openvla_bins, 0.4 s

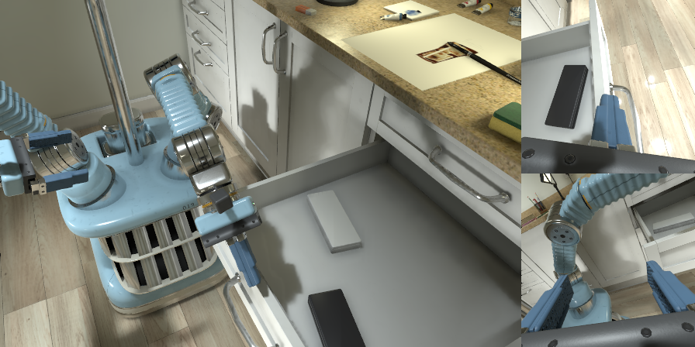R -357 -33 791, 80 -21 56, 51 73 -46, 94. L -13 167 671, 39 92 -4, -92 40 6, 0. Camera 710, -1 -75 -66

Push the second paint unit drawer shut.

128 128 128 128 128 128 255 79 135 154 156 155 92 0
